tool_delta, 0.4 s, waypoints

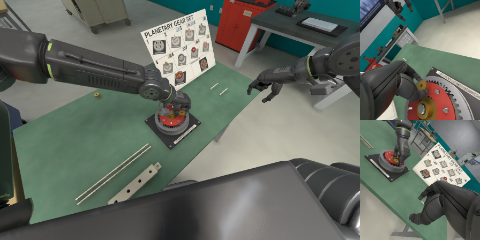R 266 303 295, 0 100 1, -74 -1 67, 25, tips 12 13 105, 12 66 106, 5 36 62, -9 33 55, -18 33 50. L 8 402 297, -2 100 0, -91 -2 -42, 11, tips 12 -23 105, 12 -55 105, 5 -38 53, -8 -35 47, -18 -34 43. Base. Head -13 57. Camera 484, 0 84 54, 100 0 0

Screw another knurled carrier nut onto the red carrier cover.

R500501500500500500501t500500500i500500500m500501500r500500500l500500500 L501499500502500586489t501483495i502515495m500500500r499499499l500499500 B500500500 E501500
